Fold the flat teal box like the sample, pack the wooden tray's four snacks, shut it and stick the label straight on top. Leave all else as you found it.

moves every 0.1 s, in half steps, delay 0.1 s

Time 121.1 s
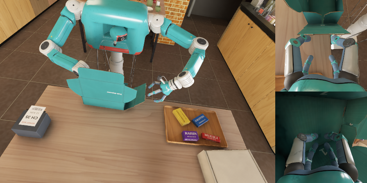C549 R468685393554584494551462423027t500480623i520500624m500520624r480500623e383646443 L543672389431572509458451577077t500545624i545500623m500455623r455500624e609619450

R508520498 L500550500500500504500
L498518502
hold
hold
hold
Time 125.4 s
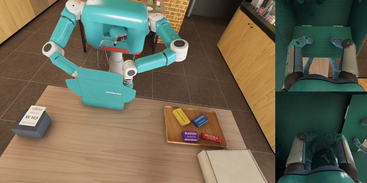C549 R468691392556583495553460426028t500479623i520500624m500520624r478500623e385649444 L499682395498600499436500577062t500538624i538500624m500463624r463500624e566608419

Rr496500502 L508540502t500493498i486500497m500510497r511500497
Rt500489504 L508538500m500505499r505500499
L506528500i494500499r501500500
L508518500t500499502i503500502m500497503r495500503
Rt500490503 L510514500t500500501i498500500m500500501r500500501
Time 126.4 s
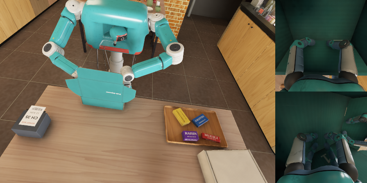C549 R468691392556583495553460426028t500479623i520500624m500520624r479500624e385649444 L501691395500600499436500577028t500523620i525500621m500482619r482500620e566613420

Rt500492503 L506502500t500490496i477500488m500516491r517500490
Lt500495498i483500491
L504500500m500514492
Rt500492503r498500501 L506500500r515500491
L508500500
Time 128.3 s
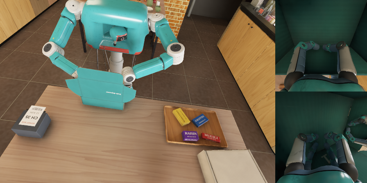C549 R467691392556583496553460425026t500481623i520500624m500520624r480500623e385649444 L502692395500600499436500577013t500515617i515500618m500489617r488500617e566614420

L504528500
R500512500t500491503 L504532500
Rt500490503 L502524502
Rr497500502 L502518502
hold
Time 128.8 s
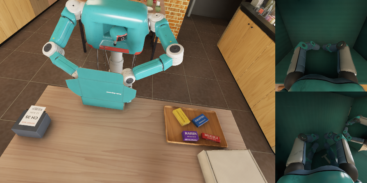C549 R468691392556583495553460425025t500482622i520500624m500520624r480500622e385649444 L502695394500600499436501577012t500515617i514500617m500489616r489500616e566615420

Rt500489503
L502514502t500496498i487500493m500510494r510500494
Rr496500502 L502500502t500499499i495500498m500503498r504500498
Rt500489504 L500486502t500501500i501500500m500499500r499500500
L500482502t500502500i502500500m500498500r498500500
Lt500502500i502500500m500498500r497500500
Rr495500503
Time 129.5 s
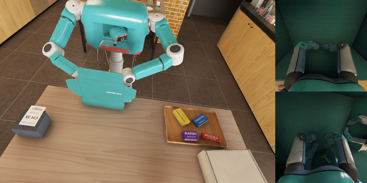C549 R468691392556583495553460425026t500481622i520500624m500520624r481500623e385649444 L502693395500600500436500577017t500517617i517500618m500487617r487500617e566614420

Rt500489505 L500490500m500499500r499500500
Rr494500503 L500454498
Rt500488504r494500502 L500414494i499500499
L498400494
Rr493500502 L494410496
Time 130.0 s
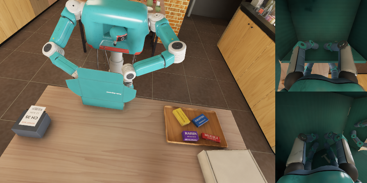C549 R468691392556583495553460425026t500481623i520500624m500520624r481500623e385649444 L502681394500600500436500577019t500518617i518500618m500486617r486500617e568606420

L488444496t500499500
Rr493500502 L482478498t500503503i505500503m500493503r493500503
L476498498t500507505i508500504m500489505r490500505
L476506496t500508505i509500505m500488505r489500505
Rr492500502 L486506498t500507503i507500503r491500503
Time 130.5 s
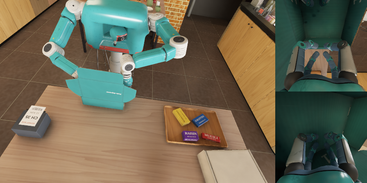C549 R468691392556583495553460425026t500481622i520500624m500520624r481500623e385649444 L499671393500600500436500577025t500520619i521500620m500482619r481500619e565602419

Lt500505502m500495502r494500502
Li503500501m500497501
Rt500488504 L500498500
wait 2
Rr492500502 Lr499500500
L500498498
hold
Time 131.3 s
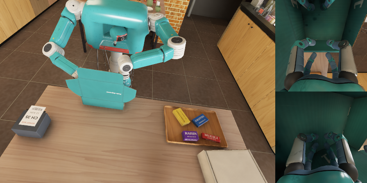C549 R468691392556583495553460426026t500481623i520500624m500520624r480500623e385649444 L497672393500600500436500577042t500528623i528500623m500473623r472500623e563603419

hold
hold
L498504500
L496510498
L496516498
L498518500
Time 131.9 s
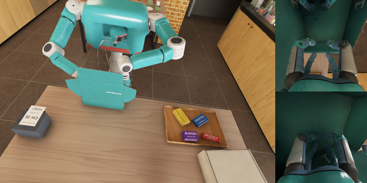C549 R468691392556583495553460426026t500481623i520500624m500520624r480500623e385649444 L496673392500600500436500577042t500528623i528500623m500473623r472500623e562604418

L500518500m500499501
L502522500r500500501
L502524500
Rt500487504 L502528500m500498502r500500502
L502528500
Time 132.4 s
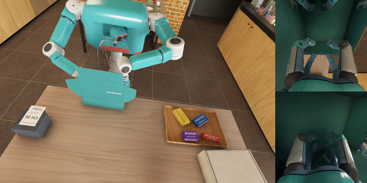C549 R468691392556583495553459426026t500481623i520500624m500520624r479500623e385649444 L496674392501600499436501576042t500528623i528500623m500473622r471500622e562605418

L502528500
Lm500497503r500500503
hold
L502524500
Rr493500503 L502504502r500500503
R496508504i501500500 L504482508502496504500t500499500i499500500m500499502r501500502e510482502
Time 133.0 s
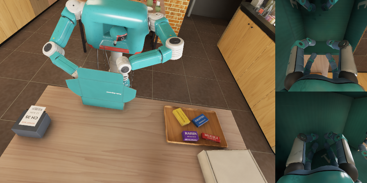C549 R468691392556583495553459426026t500481623i520500624m500520624r479500623e385649444 L496674392502600499436502576042t500528623i528500623m500473623r472500623e562604418

R488484510502500508500e498504504 L506470526502470504500e520474506
R480458518502500514500t500486503m500501499r492500502e480470488 L509464544500442502500m500503499r503500499
R476438522500500516500t500493501m500501500r499500500 L507470552500430500500t500499500i499500500r502500499
R472430522500500520500t500505498i502500500m500502500r503500498 L503478548500428500500i499500500m500502499
R470436526502500524500t500509497r504500498 L499490540502428500500
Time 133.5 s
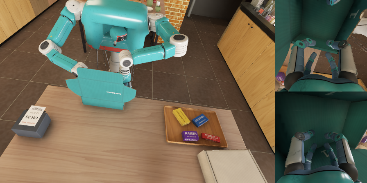C549 R464684394549587496556465425040t500468626i521500624m500521623r473500625e381643442 L497668400501600500413501549041t500527623i527500623m500473624r473500624e566599420

R470440530502500528500m500502500 L495496536502430500500m500502500r502500500
R473452538502500530500r501500499 L493498534502432500500t500499500i499500500m500501500r501500500
R477464548502500532500t500500499i502500500m500502500r499500500 L493500534500432500500
R481472556502500532500t500499500r499500500 L491500534500430500500
R483478560502500532500i502500500m500502500r498500500 L490500532502430500500m500501500r501500500
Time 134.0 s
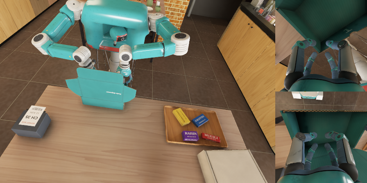C549 R456670405522597497563483424034t500476623i523500624m500523623r476500623e379630437 L496667410500600500402500480038t500526623i526500623m500474623r475500623e566597420

R485486566502500532500 L492500532502432498500i499500500r500500499
R489492566502500530500t500499500e518470486 L492500532502436498500
R495496542502500518500e512476490 L496500520500460500500
hold
L500498502500498500500r500500501
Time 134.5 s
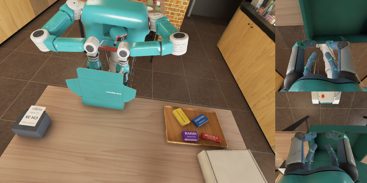C549 R452667419499600499565499424037t500475623i525500624m500525623r475500623e382624434 L494668417500600500423500436037t500526623i525500623m500475623r475500623e565597420

R500498502 L500498502
Lm500499500
hold
hold
hold
hold
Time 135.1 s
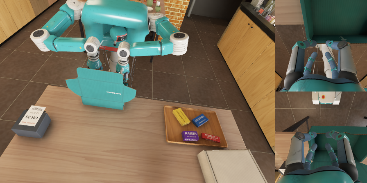C549 R452667419500600499565500424037t500475623i525500624m500525623r475500623e382624434 L494668417500600500423500436038t500526623i525500623m500475623r475500624e565597420

L500498504
hold
hold
hold
R500522502t500501500r501500500 L500522502t500499500m500501500
R498546504i498500499m500499499 L498546500r502500499
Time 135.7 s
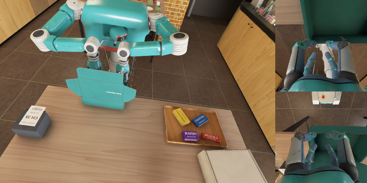C549 R452668419500600499565499424037t500475623i525500624m500525623r475500623e382624434 L494668417500600500423500436038t500526623i525500623m500474623r475500624e565597420

R498556504t500504499i493500498m500493498r507500498 L496556500500498500500t500496499i494500499m500507498r507500498
R496550504t500501500i499500500m500499500r501500500 L496550500t500499500i500500501m500501500r501500500
R498530504 L498530502i499500500
R500508502 L500508502
Ri502500500 L500498502
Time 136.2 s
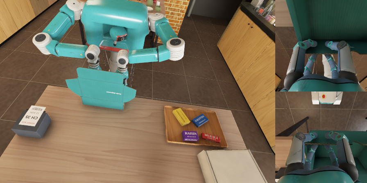C549 R451680419500600499565500424033t500476623i523500623m500523623r477500623e381631437 L493681417500600500424500435034t500524623i523500623m500476623r477500623e563605419

R500498502t500504500i496500500m500496500r504500500 Lt500496500i496500500m500504500r504500500
Ri495500500r505500500 Lt500495500m500505500r505500500
Rt500505500m500495500r505500500 Li496500500m500505500r506500500
Rt500505500i495500500m500495500r505500500 Lt500495500i495500500m500505500r506500500
Rt500504500i494500500m500495500r505500500 Lt500495500i495500500m500505500r506500500
Rt500505500m500495500r505500500 Lt500495500i495500500m500505500r506500500
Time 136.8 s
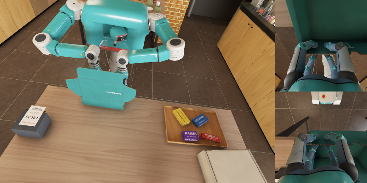C549 R451680419500600499565500424024t500482623i519500623m500519623r481500623e381631437 L493681417500600500424500435024t500519623i519500623m500481623r482500623e563605419

Rt500505500i494500500m500495500r506500500 Lt500495500i495500500m500506500r506500500
Ri494500500m500495500r506500500 Lt500495500i495500500m500506500r506500500
Rt500505500i494500500m500495500r506500500 Lt500495500i495500500m500506500r506500500
Rt500505500i494500500m500495500r506500500 Lt500495500i495500500m500506500r506500500
Rt500505500i493500499m500494500r506500500 Li495500500m500506499r507500499
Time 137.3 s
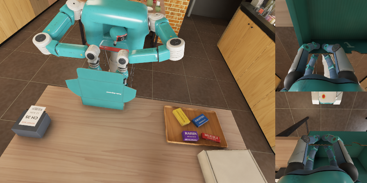C549 R451680419500600499565500424009t500489623i511500624m500511623r489500624e381631437 L493681417500600500424500435008t500511623i512500623m500489624r490500624e563605419

Rt500500499i498500499m500494500r502500499 Lt500501500i494500500m500507500r501500499
Rt500503498i493500496m500495497r506500496 Lt500496498i495500497m500506497r507500496
Rt500508495i487500492m500489493r512500492 Lt500491495i489500493m500512493r513500492
Rt500511494i483500490m500486490r516500490 Lt500487492i484500489m500517488r519500488
Rt500508496i486500492m500489493r512500493 Lt500488493
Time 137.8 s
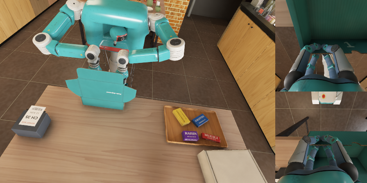C549 R451680419500600499565500424004t500491623i509500624m500508623r492500623e381631437 L493681417500600500424500435004t500509623i509500623m500492624r492500624e563605419

hold
Ri487500493
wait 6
R500498500 L500496500
R498498490 L498496488
R496498476 L496498476e490492498
R493496458 L493498458e490498498
R491496446 L491496446e490502498
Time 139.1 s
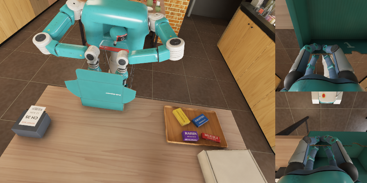C549 R451680416500600499565500424004t500491623i508500623m500508623r492500623e382630436 L493681413500600500424500436002t500508623i509500623m500493623r493500623e562605418

R493498442 L491498440
R493498442500500500500 L491498440i485501491r517501490
R491498442 L491498442
R491496442 L489496440
R491496440 L489496440
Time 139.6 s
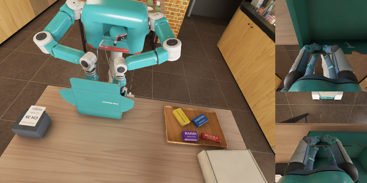C549 R448680400500600500565500424004t500491623i508500623m500508623r492500623e385627434 L490681397500600500424501435002t500508623i509500623m500493623r493500623e557607417

R493496440 L489496440498502500500
R493498442r511499494 L491498442
R493496442 L489498442
R493496442t500508495i486499491m500487492r513499493 L489498440
R493496442t500509495i485499491r514499493 L489496440
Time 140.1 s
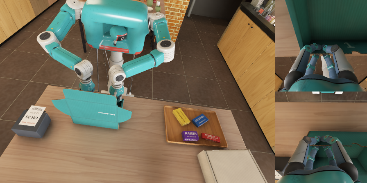C549 R446680385499600500565500424004t500491623i508500623m500508623r492500623e391625432 L488681382501600500423501436002t500508623i509500623m500493623r493500623e549609417

R493496442t500510494i483499489m500485490r515499491 L491498440i485501491m499516489r516501490
R495496444500500500500i483499489m500484490r516499490 L491498442i485501491m499516489r516501490
R495496454i483499489r516499490 L491498454i485501491m499516489r516501490
R498496468t500508496i487499493m500488493r512499493 L494498470t500492496i489501494m499513493r513501493
R502496486t500503499i495500498m500496498r504500498 L496498484t500497499i496500498m500504498r504500498
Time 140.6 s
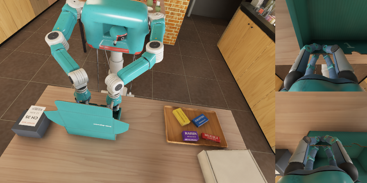C549 R444680368499600500565501424003t500492622i508500623m500508623r492500623e406621430 L486680366500600501423501436002t500508623i509500623m500493623r493500623e533613418

R504496498t500499500i501500500m500501500r499500500 Lt500501500i501500500m500499500r499500500
Rt500498500i502500500m500502500r498500500 Lt500502500i502500500m500498500r498500500
Rt500497500i503500500m500503500r497500500 Lt500503500i503500500m500497500r497500500
Rt500496500i504500500m500504500r496500500 Lt500504500i504500500m500496500r496500500
Rt500487499i514500499m500513499r486500499 Lt500513499i513500499m500486499r485500499
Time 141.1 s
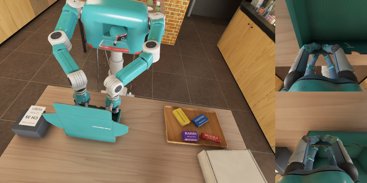C549 R444680367499600500565500424009t500488623i511500624m500511623r489500623e407621429 L485680364500600500423500436008t500511623i512500623m500489623r490500624e532613418

Rt500487500i516500499m500516500r486500500 Lt500514500i514500500m500485500r482500499
Ri512500500m500512500 Lt500511500i511500500m500488500r487500500
L502496502
Lr499500500
hold
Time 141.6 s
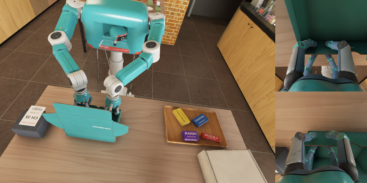C549 R444680367499600500565500424036t500475623i524500623m500525623r476500623e407621429 L485681364500600500423500436036t500525623i524500623m500476623r475500623e532613418

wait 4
R500492502 L500494502
R500474502 L500476502
R500454500 L500454502
R500446502 L500444502
R500450504 L500448502
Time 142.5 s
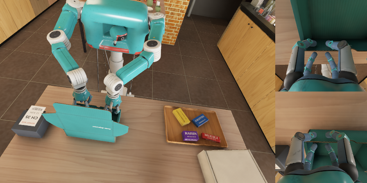C549 R444675367499600500565500424037t500475623i525500623m500525623r475500623e406619429 L485676364500600500423500436037t500525623i525500623m500475623r475500623e533610418

R500468502 L500468502
hold
R500496500
hold
R498494506 L506494506
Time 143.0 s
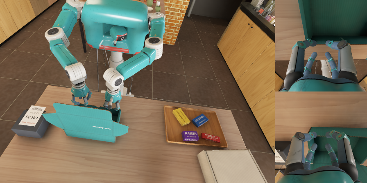C549 R444669367499600500565500424037t500475623i525500623m500525623r475500623e405616429 L485669364500600500423500436037t500525623i525500623m500475623r475500623e534607418

R488488524 L534484519500504500500
R477480542 L567472537500506500500
R469476552t500499500i501500500e420500511 L589468547498518500500t500504500i504500500m500496500r496500500
R465474559e420498515 L599472552498540502500
R461476561m500501500r499500500e424498519 L605476552500558500500t500507500i508500500m500493500r492500500
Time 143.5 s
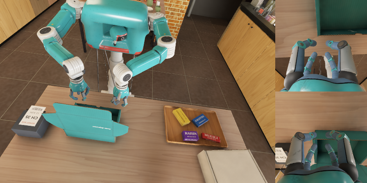C549 R439665376499600499565500424037t500475623i525500623m500525623r475500623e389616431 L500665372500600499417500445040t500527623i526500623m500474623r474500623e560601418

R461478557t500499500i501500500 L607478552500568500500i506500500m500494500
R461480557t500499500i501500500m500502500r498500500 L609482552500572500500t500506500i507500500m500493500r493500500
R463480557i501500500 L609480552500574500500t500506500i506500500m500494500r494500500
R461480557t500499500i502500500 L609480550500574498500t500507500i507500500m500493500r493500500e595478559
R461482555t500499500r499500500 L607480550500574498500t500506500i507500500m500493500r493500500e587476565
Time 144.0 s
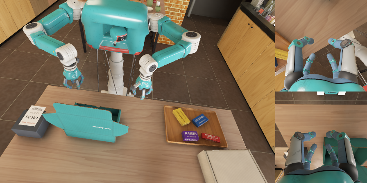C549 R428660391500600499565500424040t500473623i526500623m500527623r473500623e371616438 L530660385500600499400500506058t500536623i535500623m500465623r465500623e590595431

R461482555t500498500m500501500r499500500 L607480550500574498500t500506500i506500500m500493500r494500500
R461482555r499500500 L607480550500574500500t500506500i507500500m500493500r493500500
R463482555i501500500m500502500r498500500 L607482550500572500500t500506500i506500500m500494500r494500500
R461482555t500499500i501500500 L607482550500574498500t500507500i507500500m500493500r493500500
R461482555t500499500i502500500 L607480548500574498500t500506500i506500500m500494500r494500500
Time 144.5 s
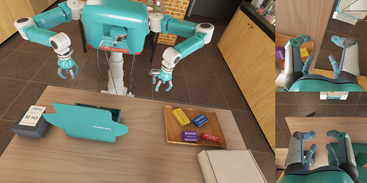C549 R417655405500600499565500424044t500471623i528500623m500528623r472500623e357614447 L559655399500600500426500568076t500545623i544500623m500456623r456500623e611591454

R461482555m500501500 L609480548500574500500t500507500i508500500m500492500r492500500
R469484544 L587484541498560500500
R484490524 L542490523500532498500
hold
hold
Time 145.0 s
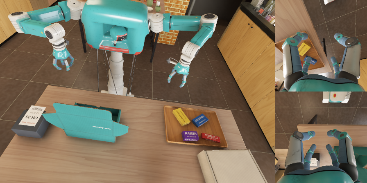C549 R410652416500600499565500424046t500471623i530500623m500530623r471500623e350612454 L579652409500600499466500594091t500552623i552500623m500448623r448500623e618587470

hold
hold
hold
hold
hold
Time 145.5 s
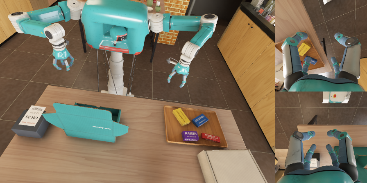C549 R410653415500600500565500424046t500471623i530500623m500530623r471500623e350612454 L579652408501600500467500594092t500552623i553500623m500447623r447500623e617587469

hold
hold
B507500500
B519500500
B532500500
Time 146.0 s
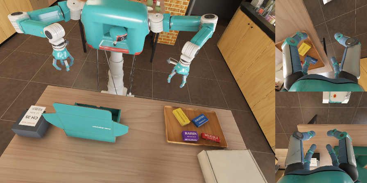C549 R410652414500600499565500424046t500471623i530500623m500530623r471500623e350612452 L579652407501600500466501594092t500552623i553500623m500447623r447500623e617587468

B543500500
B553500500
B558500500
B559500500
B556500500
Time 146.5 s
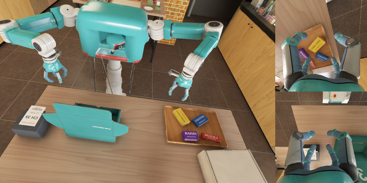C549 R407653383500600500565500424046t500471623i530500623m500530623r471500623e347612422 L576652376501600500467500594092t500552623i553500623m500447623r447500623e615587437

B550500500
B541500500
B527500500
B512500500
hold
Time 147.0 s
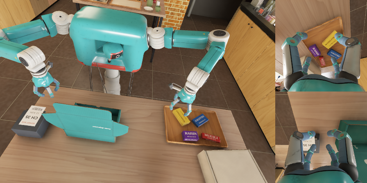C549 R406653365500600500565500424046t500471623i530500623m500530623r471500623e346612404 L575652358501600501467500594092t500552623i553500623m500447623r447500623e613587420

hold
hold
hold
hold
hold
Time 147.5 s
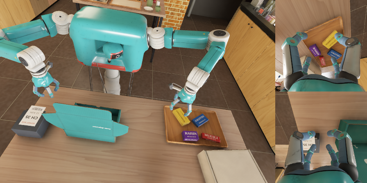C549 R406653365500600500565500424046t500471623i530500623m500530623r471500623e346612404 L575652358501600500467500594092t500552623i553500623m500447623r447500623e613587419

hold
hold
L522528512500466500500t500503500i502500500m500498500r498500500
L546558525500430500500i503500500m500497500r497500500
L557570533500416500500t500504500i504500500m500496500r496500500
